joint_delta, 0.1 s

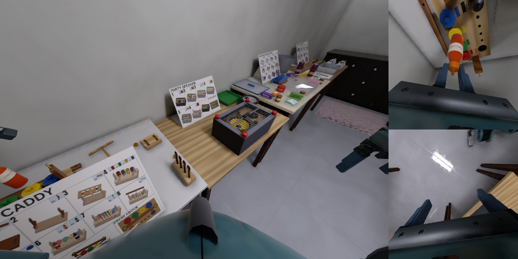R joints 25 106 -27 115 103 -83 17, 325 -462 283, 0 0 -100, 0 100 0, 110. L joints 86 98 -85 95 68 -96 97, 303 651 263, -11 38 -92, -98 -20 3, 25. Torso joints 470. Base. Camera 113 4 604, 74 3 -67, 4 -100 0

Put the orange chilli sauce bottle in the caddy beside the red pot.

R499500497500499504500500 L530576426554471493605475 T502 B500500500
